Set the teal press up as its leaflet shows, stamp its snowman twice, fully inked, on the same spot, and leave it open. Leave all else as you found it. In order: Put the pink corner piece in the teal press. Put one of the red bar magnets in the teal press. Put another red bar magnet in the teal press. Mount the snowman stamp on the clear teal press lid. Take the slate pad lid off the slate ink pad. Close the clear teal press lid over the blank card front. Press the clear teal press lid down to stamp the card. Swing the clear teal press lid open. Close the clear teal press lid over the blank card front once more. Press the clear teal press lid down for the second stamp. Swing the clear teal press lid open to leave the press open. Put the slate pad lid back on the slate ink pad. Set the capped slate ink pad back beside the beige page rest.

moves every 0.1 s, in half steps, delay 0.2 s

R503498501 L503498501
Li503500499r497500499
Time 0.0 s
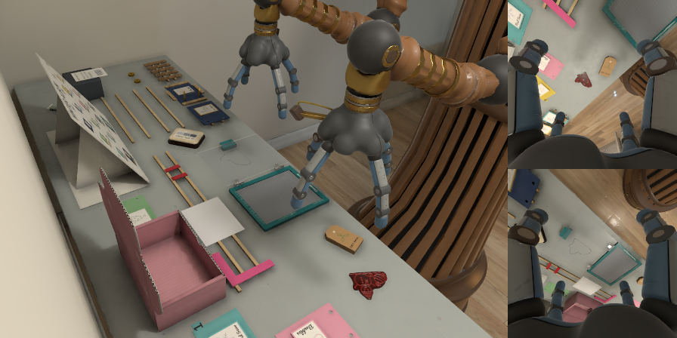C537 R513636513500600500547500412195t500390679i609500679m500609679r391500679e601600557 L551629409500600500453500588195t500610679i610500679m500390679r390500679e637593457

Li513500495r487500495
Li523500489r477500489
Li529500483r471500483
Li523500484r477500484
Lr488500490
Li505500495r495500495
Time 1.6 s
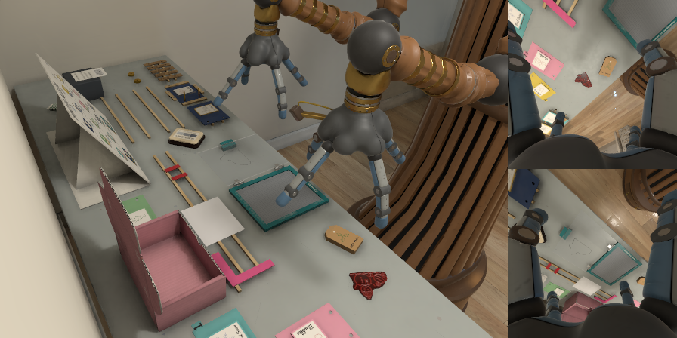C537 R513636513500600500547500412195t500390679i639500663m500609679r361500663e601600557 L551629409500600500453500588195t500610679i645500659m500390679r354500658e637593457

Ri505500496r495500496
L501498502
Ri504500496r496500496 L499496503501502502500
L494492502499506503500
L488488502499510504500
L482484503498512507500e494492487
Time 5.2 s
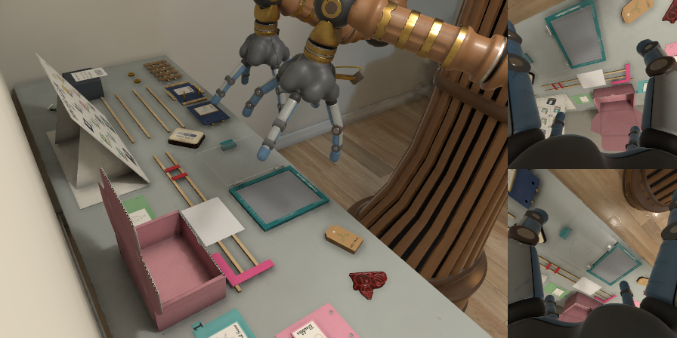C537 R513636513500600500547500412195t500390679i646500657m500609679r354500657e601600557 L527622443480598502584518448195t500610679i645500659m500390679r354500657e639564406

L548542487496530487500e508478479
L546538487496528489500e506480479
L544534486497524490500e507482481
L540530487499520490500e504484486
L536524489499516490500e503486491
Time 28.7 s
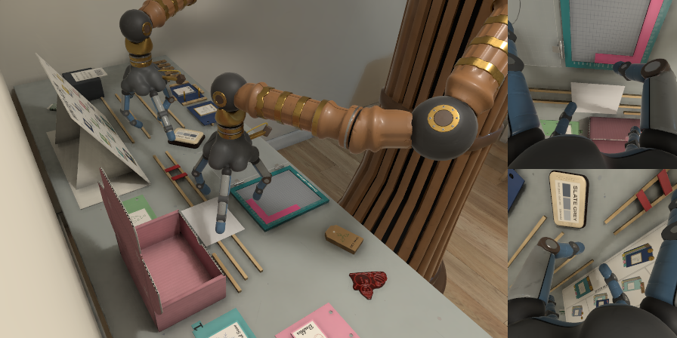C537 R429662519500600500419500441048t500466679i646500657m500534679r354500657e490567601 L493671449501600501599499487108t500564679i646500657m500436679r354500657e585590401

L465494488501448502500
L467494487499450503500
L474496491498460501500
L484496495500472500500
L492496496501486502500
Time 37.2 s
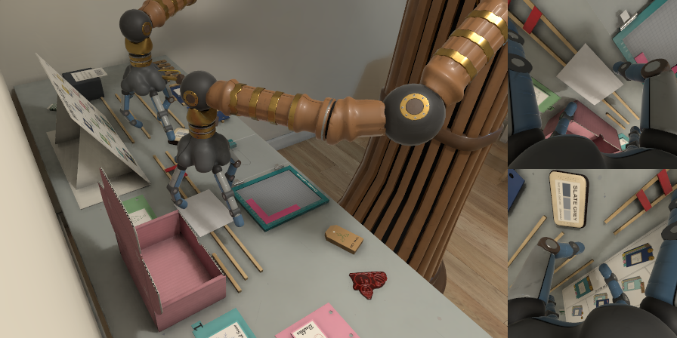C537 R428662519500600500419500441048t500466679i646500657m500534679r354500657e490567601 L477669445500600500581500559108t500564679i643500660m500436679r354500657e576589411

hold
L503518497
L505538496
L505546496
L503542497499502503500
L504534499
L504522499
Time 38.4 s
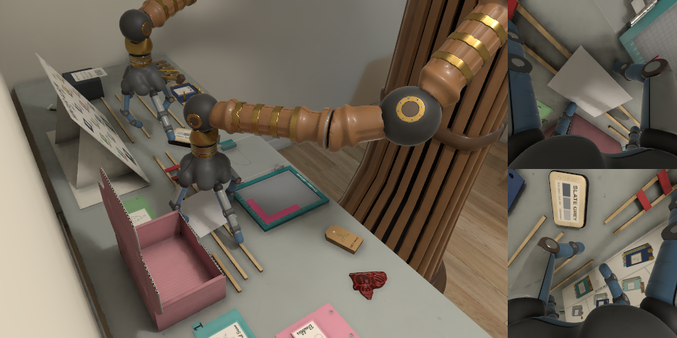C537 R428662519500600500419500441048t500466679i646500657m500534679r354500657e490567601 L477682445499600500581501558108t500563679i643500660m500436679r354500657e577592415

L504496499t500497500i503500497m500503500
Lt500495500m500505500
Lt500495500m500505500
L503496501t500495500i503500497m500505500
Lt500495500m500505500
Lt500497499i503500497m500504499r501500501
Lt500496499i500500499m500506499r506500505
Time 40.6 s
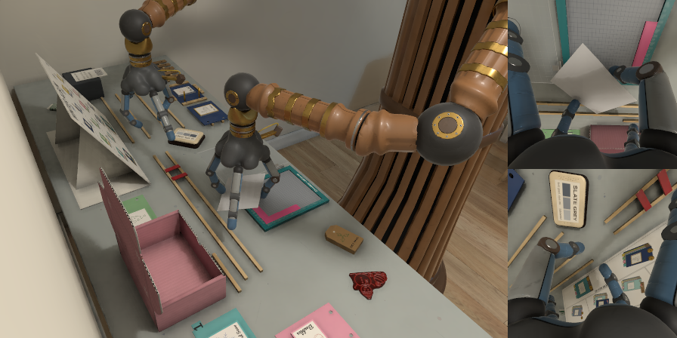C537 R428662519500600500419500441048t500466679i646500657m500534679r354500657e490567601 L501673454501600498598499479087t500553679i642500661m500447679r359500662e590593401

L557494520499556496500i501500499r499500499
L557494522499556496500
L555494521499552496500
L545496515501542496500
L533496511501530497500e493482485
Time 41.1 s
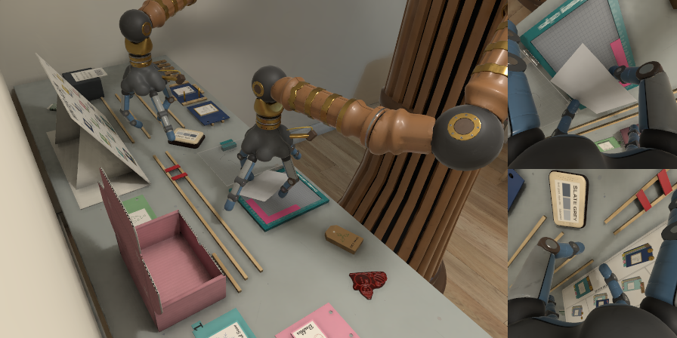C537 R428662519500600500419500441048t500466679i646500657m500534679r354500657e490567601 L517672460502600496573496432087t500553679i643500660m500447679r357500660e594590394

L518496505499516498500
hold
hold
L502500499502498499500
hold
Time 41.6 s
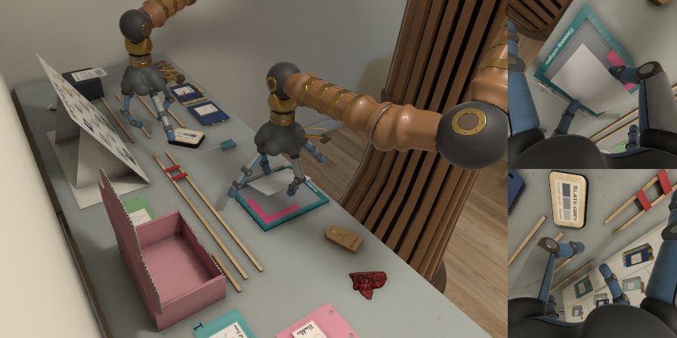C537 R428662519500600500419500441048t500466679i646500657m500534679r354500657e490567601 L524671462502600495554494416087t500553679i643500660m500447679r357500660e593586391

Lr499500500
hold
hold
hold
L501516497
L501534497
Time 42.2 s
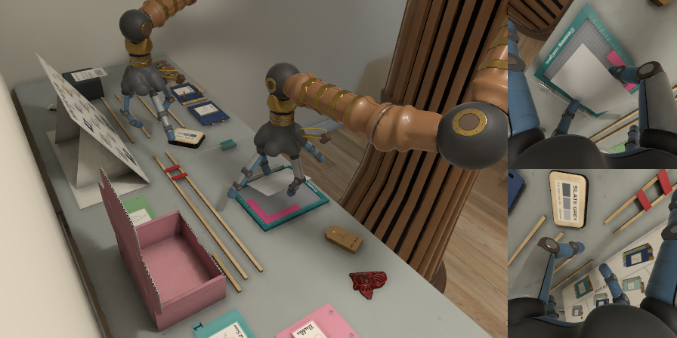C537 R428662519500600500419500441048t500466679i646500657m500534679r354500657e490567601 L524672462503600496554495416087t500553679i643500660m500447679r356500659e594587391

L502534499
L504524499
L505512496t500501500i501500499m500498500r499500499
L506502492t500502500i502500499
L507498489t500508500i502500498m500492500r498500498
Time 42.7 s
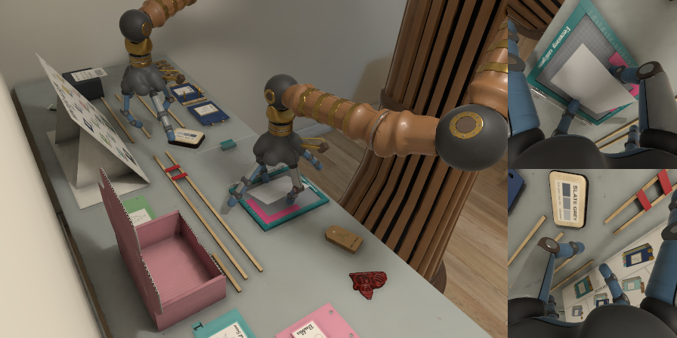C537 R428662519500600500419500441048t500466679i646500657m500534679r354500657e490567601 L524679462503600496554495416087t500553679i644500660m500447679r356500659e594589393

L507496489t500509500m500491500
L506498494t500506500m500493500
hold
L504498499
L503498497
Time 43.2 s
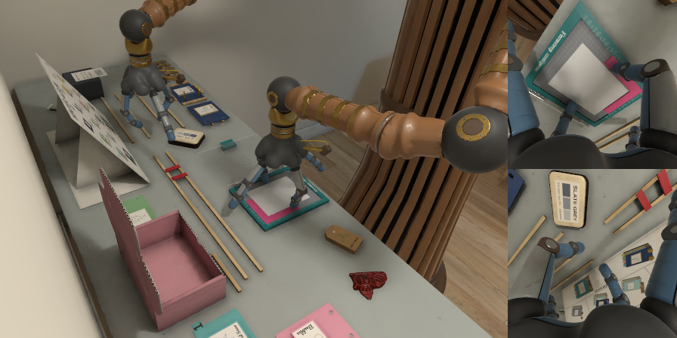C537 R428662519500600500419500441048t500466679i646500657m500534679r354500657e490567601 L525679460503600496554495416104t500562679i645500658m500438679r354500658e596589391

L505498496
L506500494500498500500
L506500494
hold
L504498499
hold
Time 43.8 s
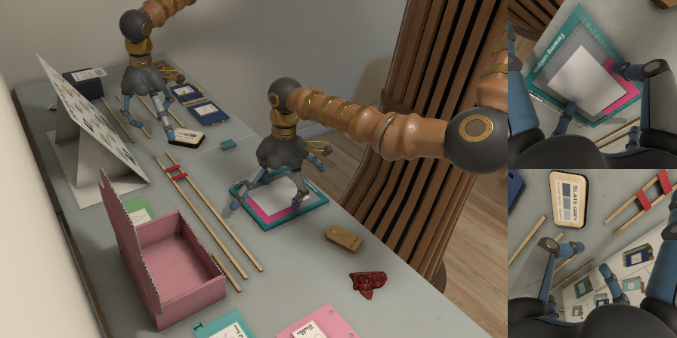C537 R428662519500600500419500441048t500466679i646500657m500534679r354500657e490567601 L526679459503600496555495417105t500562679i646500657m500438679r354500657e597589390

hold
L497496503496502499500
L493492504492502496500
L494494506
L496500508
L501504504
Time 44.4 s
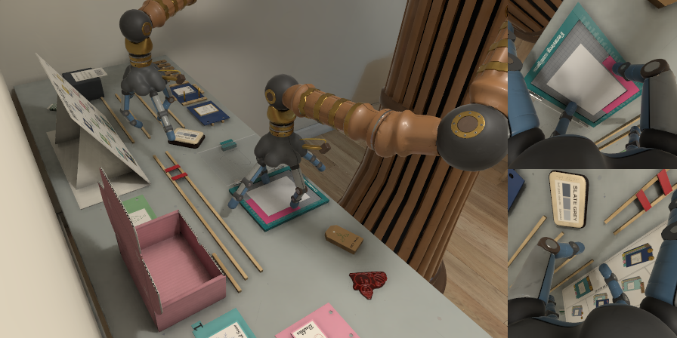C537 R428662519500600500419500441048t500466679i646500657m500534679r354500657e490567601 L525678459504600493554492417105t500562679i646500657m500438679r354500657e594588392

hold
L505502496
L505502494
L506500492
L508500491
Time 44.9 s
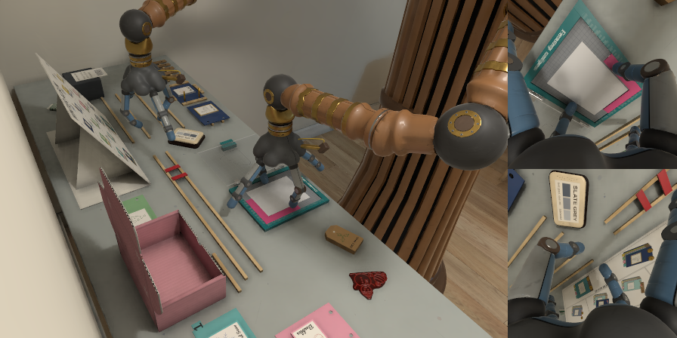C537 R428662519500600500419500441048t500466679i646500657m500534679r354500657e490567601 L524678460504600493554492417106t500562679i646500657m500437679r354500657e593588393

L508500493
L506500494
L505500494
hold
Lm500502500
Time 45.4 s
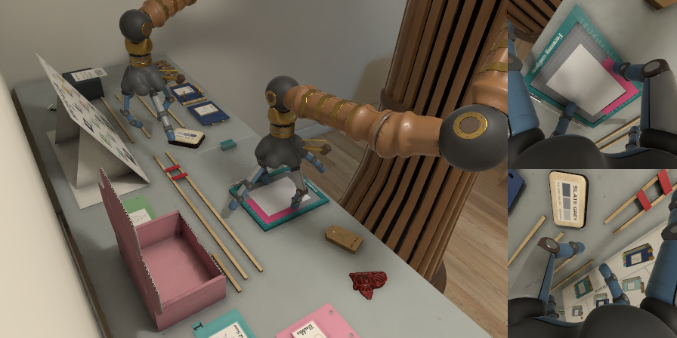C537 R428662519500600500419500441048t500466679i646500657m500534679r354500657e490567601 L525678458504600493554492416107t500562679i646500657m500436679r354500657e595588391

Lm499503500
hold
Lm499504500
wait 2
R514500483 L501484502
R525506465 L503466501t500497500m500502500
R538510446 L514458483500506500500t500492500m500499500
R545512431e493514456 L530460455502510499500t500488500m500498500e525470454
R554514420e492514448 L545466429503514501500t500488500m500498500e549462436
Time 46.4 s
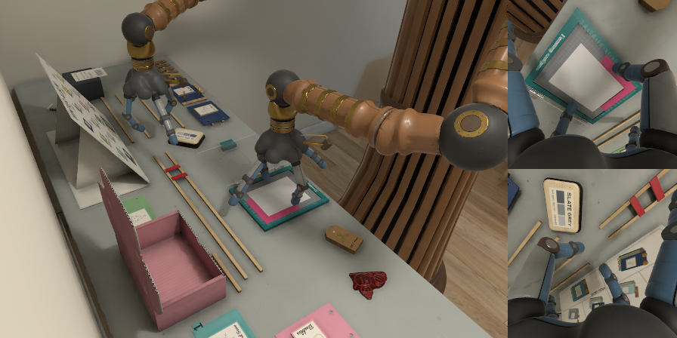C537 R432663514500600500419500441048t500466679i646500657m500534679r354500657e490568599 L526674458504600493554491416103t500561679i646500657m500438679r354500657e595587391

R556516417e495518443 L555474414503518501500t500499500m500504500e568460430
R551514423e495518445 L559482408504518499500t500500499i496500503m500509499r505500504e577458432
R545512436e496514449 L561488407504518499500t500496500i501500500m500505500r500501500e579456437
R533510452 L561494407502518499500t500495500m500507500r499500499e583454443
R521506468 L559498408502518499500t500496500m500510500e582452449
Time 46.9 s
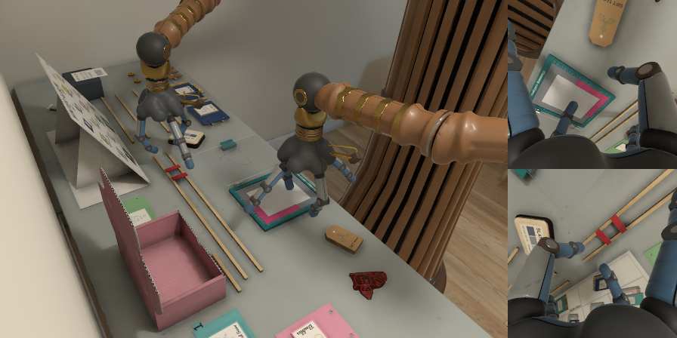C537 R444667495500600500419500441048t500466679i646500657m500534679r354500657e489573587 L537667440502600494542494409092t500551679i645500658m500440679r355500658e610577374

R510500486 L559500408504518499500i499500501m500503500r499500500e582448453
R504498499 L558500406504518501500t500496499i495500504m500504499r505500504
L559504408503518501500t500499500i499500500m500503500r501500500
L560510410502516499500i501500499m500504500
L555514416502516499500m500504501
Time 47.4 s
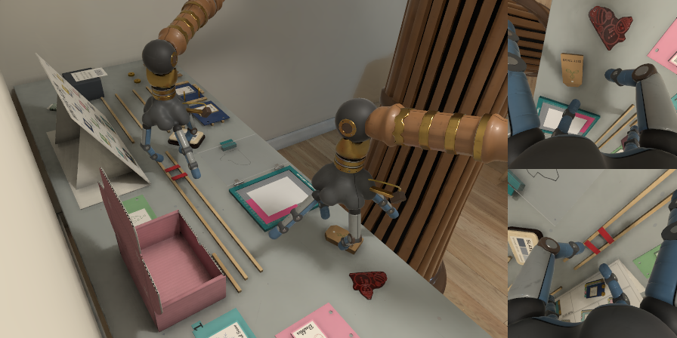C537 R449669487500600500419500441048t500466679i646500657m500534679r354500657e489574581 L555667411500600498523498403075t500544678i643500660m500449678r358500661e635564360

L548516426503514501500t500499500m500502500
L535512445502510499500t500497500i495500505m500504499r497500497
L522508464502506499500t500501501i501500500m500502500r494500495
L512502484500504500500i501500499m500501500
Lt500502500r492500493
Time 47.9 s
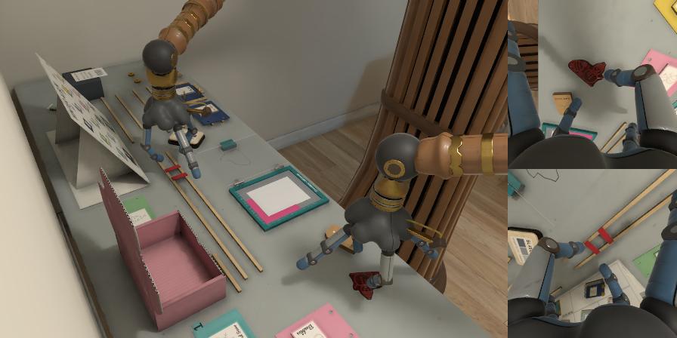C537 R449669487500600500419500441048t500466679i646500657m500534679r354500657e489574581 L567671392500600500510500401069t500543678i644500659m500455678r361500663e652553355

Lr497500497
Li503500497
hold
hold
L499500503
L499500504
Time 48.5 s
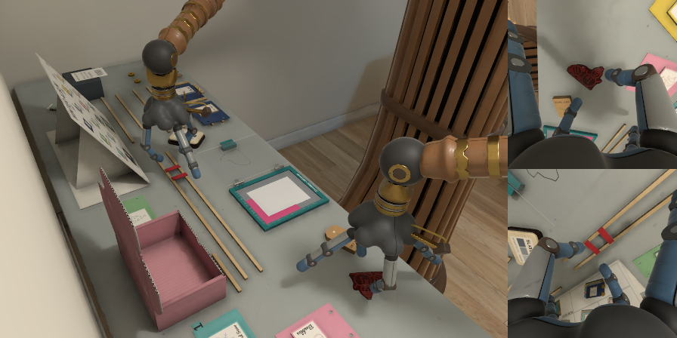C537 R449669487500600500419500441048t500466679i646500657m500534679r354500657e489574581 L568671390500600500509500400071t500545679i644500660m500455679r354500658e654552355

hold
L501498502
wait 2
R499516503
R497532503
R499536503
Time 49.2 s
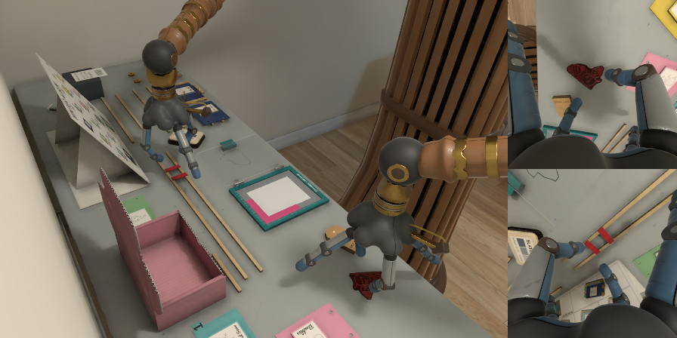C537 R449669487500600500419500441048t500466679i646500657m500534679r354500657e489574581 L568671391500600500509500400071t500545679i644500660m500455679r354500658e653552355

R501532502
R501524502
R501516502
R503510503
R503506503
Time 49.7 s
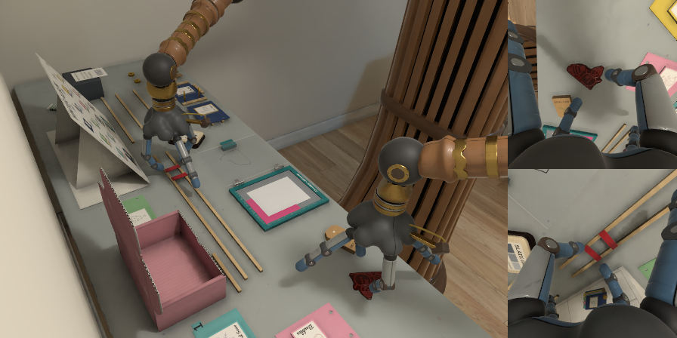C537 R448678487500600500419500441048t500466679i646500657m500534679r354500657e491578579 L568671391500600500509500400071t500545679i644500660m500455679r354500658e653552355

hold
hold
Rt500503500m500498500
Rt500508500m500492500
Rt500512500m500488500
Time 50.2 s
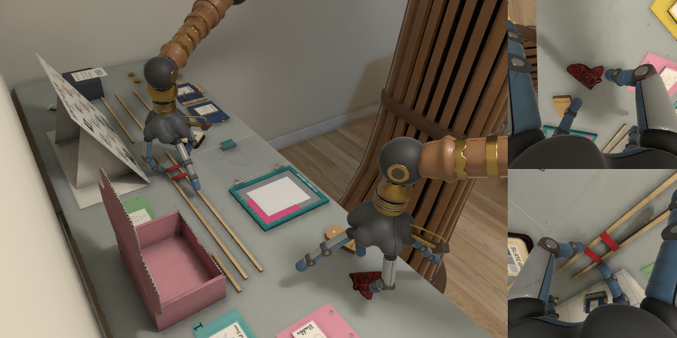C537 R448679488500600500419500441048t500466679i646500657m500534679r354500657e491579579 L568671391500600500509500400071t500545679i644500660m500455679r354500658e653552355

Rt500512500m500488500
Rt500503499m500497499
Rt500506497i497500503m500490495r503500503
Rt500510494i493500506m500483491r507500506
Rt500514493i492500506m500479489r508500506
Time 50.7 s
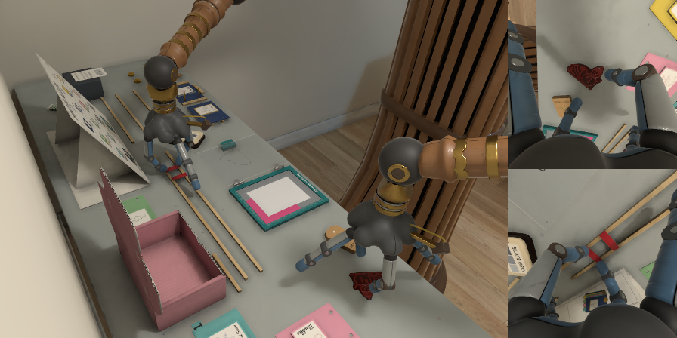C537 R448679488500600500419500441027t500478679i646500657m500524679r354500657e491579579 L568671391500600500509500400071t500545679i644500660m500455679r354500658e653552355

Ri492500506r508500506
Ri492500506r508500506
Ri492500505r508500505
Ri492500505r508500505
Ri492500505r508500505
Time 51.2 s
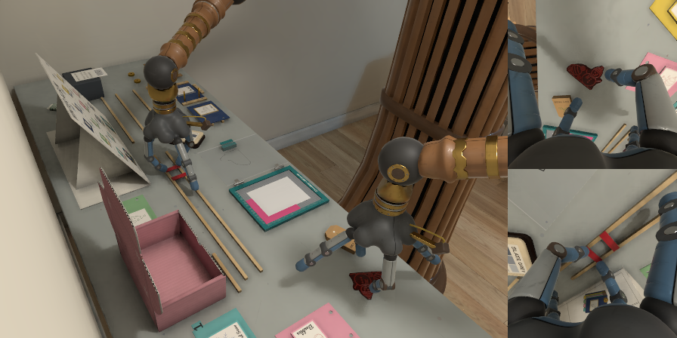C537 R448679488500600500419500441027t500478679i634500667m500524679r366500667e491579579 L568671391500600500509500400071t500545679i644500660m500455679r354500658e653552355

R503498501i492500505r508500505
R504480501i491500505r509500505
R514464498500494500500i491500504r509500504e489482504
R547470489500478500500i493500504r507500504
R583484478500462500500
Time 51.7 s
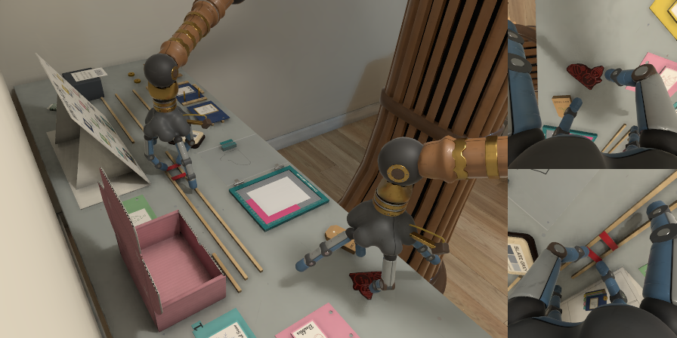C537 R449677487500600500419500441027t500478679i621500674m500524679r379500674e491578579 L568671391500600500509500400071t500545679i644500660m500455679r354500658e653552355

R607492473500450500500
R614496470502446499500e494496489
R618498469501446497500e491494480
R616496470501446497500e492496475
R618496469501444497500e494496466
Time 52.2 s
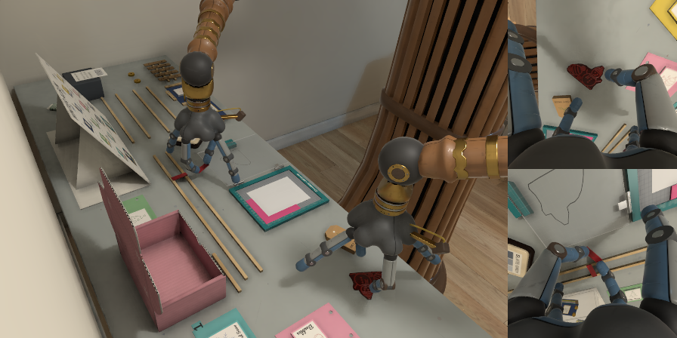C537 R471673481499600500446499416027t500478679i616500677m500524679r384500677e490577581 L568671391500600500509500400071t500545679i644500660m500455679r354500658e653552355

R618496469499444498500e494496460
R619496471499446498500e492496454
R617496472499446498500
R616496470499446498500
R616498470502446499500
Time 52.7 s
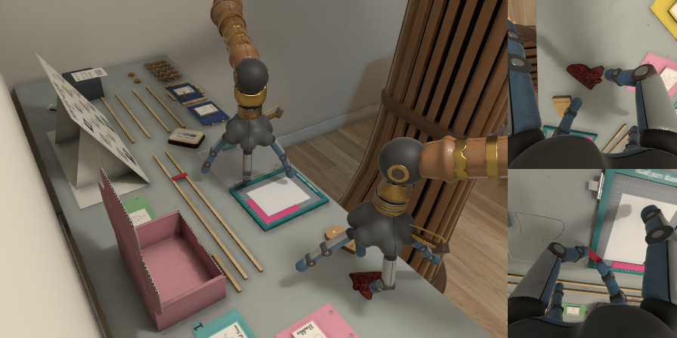C537 R506673472499600500501500400027t500478679i616500677m500524679r384500677e488575572 L568671391500600500509500400071t500545679i644500660m500455679r354500658e653552355

R611498471502448499500
R601496474499454498500e503496430
R576496482499466498500
R551496490499476498500
R527498498499488498500
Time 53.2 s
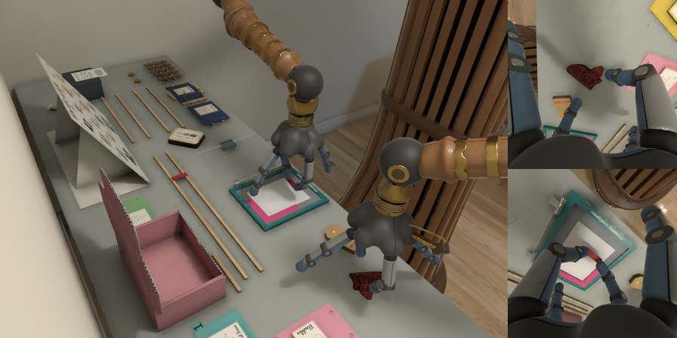C537 R536672463499600500547501412027t500478679i616500677m500524679r384500677e488575554 L568671390500600500509500400071t500545679i644500660m500455679r354500658e653552355

hold
hold
hold
hold
hold
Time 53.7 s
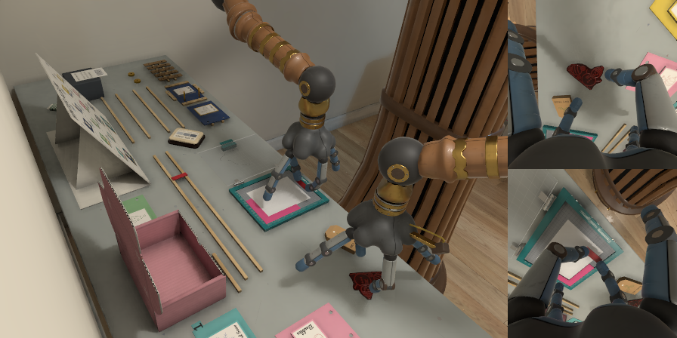C537 R541672462500600500554500416027t500478679i616500677m500524679r384500677e489575549 L568671391500600500509500400071t500545679i644500660m500455679r354500658e653552355

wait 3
R498516501t500512494m500481490
R497532499m500482491
R498528501t500511494m500483491
R499516503498500501500t500511495
R501508502t500510495m500484492
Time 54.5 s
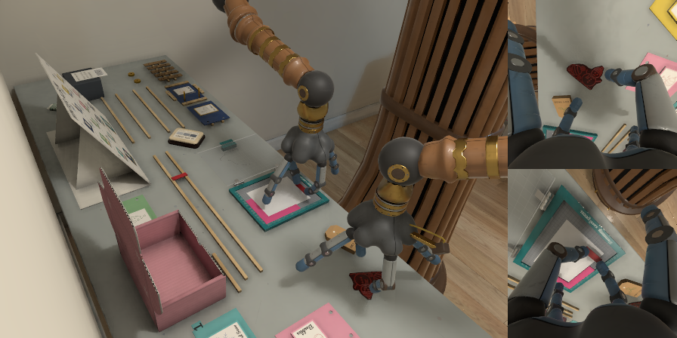C537 R540675462500600501554500416027t500478679i616500677m500524679r384500677e490577548 L568671391500600500509500400071t500545679i644500660m500455679r354500658e653552355

R501504502i500500499r500500499
Rt500507496i508500496m500488494r492500496
Rt500500498i520500488m500496497r480500488
Rt500496500i522500486m500502500r478500486
Rt500496500i519500486m500503500r481500486
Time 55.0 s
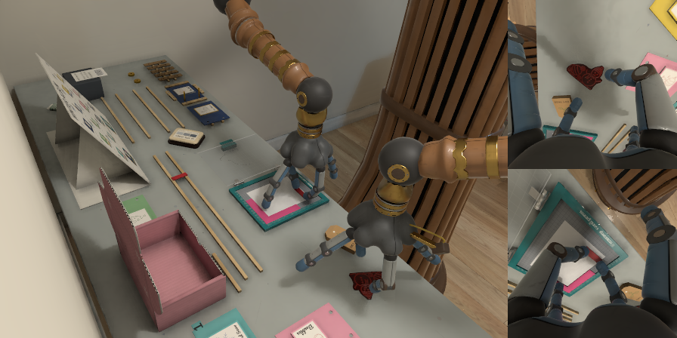C537 R540678462500600500554500416027t500478679i617500676m500524679r383500676e491578549 L568671391500600500509500400071t500545679i644500660m500455679r354500658e653552355

Ri512500491m500504501r488500491
hold
Ri504500497m500501500r496500497
Ri502500498r498500498
hold
